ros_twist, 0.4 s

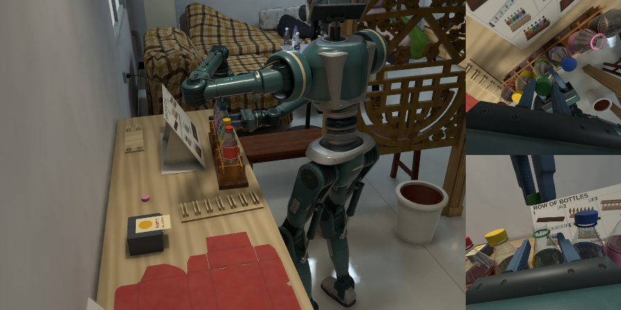R 364 270 205, 48 87 0, 87 -48 1, 53. L 375 269 286, -1 0 -100, 21 -98 0, 30. Base. Camera -1039 1226 971, 72 -51 -48, -59 -80 -4

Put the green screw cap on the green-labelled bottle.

right_twist: {linear: {x: 0.000, y: 0.001, z: 0.002}, angular: {x: 0.00, y: 0.01, z: 0.00}}
right_gripper: {position: 0.047}
left_twist: {linear: {x: 0.000, y: 0.000, z: 0.000}, angular: {x: 0.00, y: 0.00, z: 0.00}}
left_gripper: {position: 0.001}
cmd_vel: {linear: {x: 0.000, y: 0.000}, angular: {z: 0.000}}
